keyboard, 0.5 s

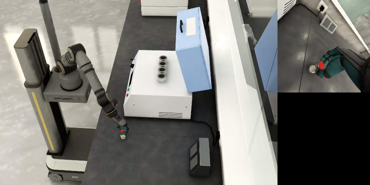R -161 1424 1254, 0 100 0, 77 0 -64, 30, tips 13 18 104, 18 60 105, 4 60 105. Camera 1489, -3 67 74, 100 5 0

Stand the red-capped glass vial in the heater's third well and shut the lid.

> d1 f2 x16 thumb 0 5 0 index 0 -6 0 middle 0 -6 0
